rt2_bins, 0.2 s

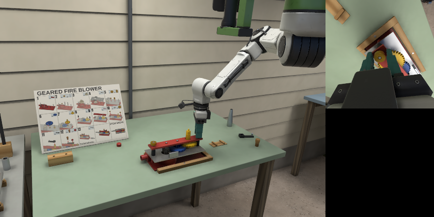R 708 74 108, 0 0 -100, -89 46 0, 33. Base. Camera -178 723 609, 84 -43 -33, -45 -89 4

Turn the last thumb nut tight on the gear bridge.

0 128 128 128 128 128 203 165 128 128 128
